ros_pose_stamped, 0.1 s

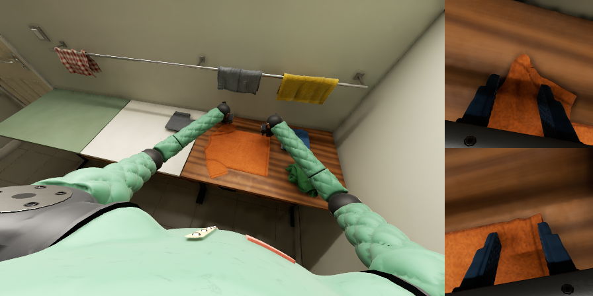R 877 -119 40, 38 0 -93, 1 -100 0, 44. L 930 185 40, 45 0 -89, 1 -100 0, 44. Base. Camera 138 18 826, 57 14 -81, 24 -97 0
right_pose: {position: {x: 0.8774, y: -0.1193, z: 0.0401}, orientation: {x: -0.981, y: -0.004, z: -0.192, w: 0.001}}
right_gripper: {position: 0.0436}
left_pose: {position: {x: 0.9299, y: 0.1848, z: 0.0397}, orientation: {x: -0.972, y: -0.003, z: -0.234, w: 0.000}}
left_gripper: {position: 0.0443}
base: {forward: 0.0000, left: 0.0000, turn_left: 0.000}

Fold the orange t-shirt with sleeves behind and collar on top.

right_pose: {position: {x: 0.8712, y: -0.1184, z: 0.0553}, orientation: {x: -0.981, y: -0.004, z: -0.192, w: 0.001}}
left_pose: {position: {x: 0.9224, y: 0.1842, z: 0.0546}, orientation: {x: -0.972, y: -0.003, z: -0.234, w: 0.000}}
base: {forward: 0.0000, left: 0.0001, turn_left: 0.000}
